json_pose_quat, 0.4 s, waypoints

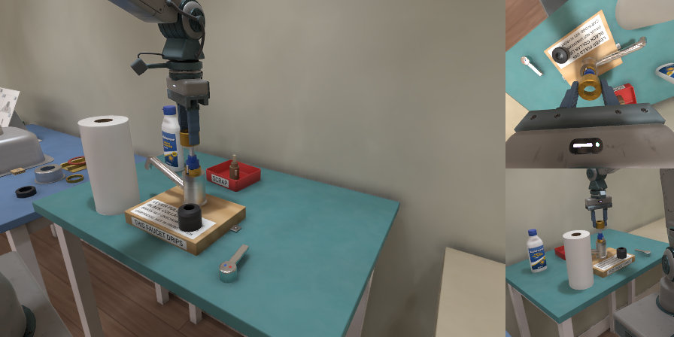R 488 31 195, 0 1 -100, 28 96 1, 41. Camera 100 -495 385, 69 61 -38, 67 -75 1
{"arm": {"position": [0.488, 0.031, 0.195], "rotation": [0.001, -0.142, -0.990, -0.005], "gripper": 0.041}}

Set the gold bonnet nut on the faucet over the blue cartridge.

{"arm": {"position": [0.488, 0.030, 0.184], "rotation": [0.000, -0.142, -0.990, -0.005], "gripper": 0.031}}
